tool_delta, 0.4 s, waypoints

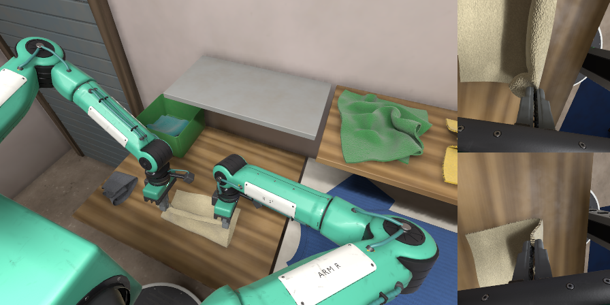R -14 710 331, -7 97 -24, -30 -25 -92, 4. L -215 706 388, -6 98 -20, -31 -20 -93, 3. Base. Camera 808, -1 75 66, 100 1 0

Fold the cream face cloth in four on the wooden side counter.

R497525507511500500496 L499532516518500500498 B500500500
